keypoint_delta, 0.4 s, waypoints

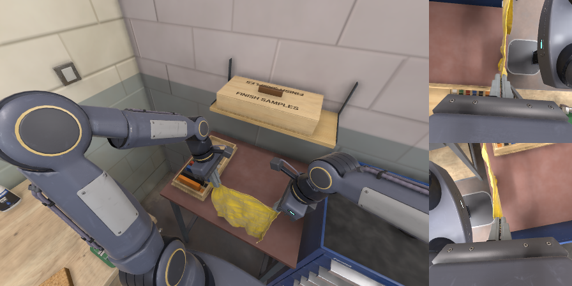R 186 498 237, -19 97 15, 57 -1 82, 2. L 8 528 338, 31 93 -18, -50 -1 -87, 2. Base. Camera 777, 0 70 71, 100 0 0

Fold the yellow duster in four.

R502506490507502491499502486 L495475483476508513479507521 B500500500
